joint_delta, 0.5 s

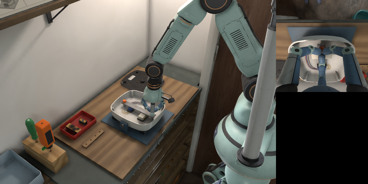R joints -21 23 125 -5 26 -34, 359 143 92, 1 0 -100, 50 87 1, 5, tips 0 -10 132, 10 5 133, -9 6 132. Torso joints 299. Base. Camera -89 901 892, 45 -65 -61, -82 -57 0

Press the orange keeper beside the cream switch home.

R501506499499495499495t500507498i493496498m506496498
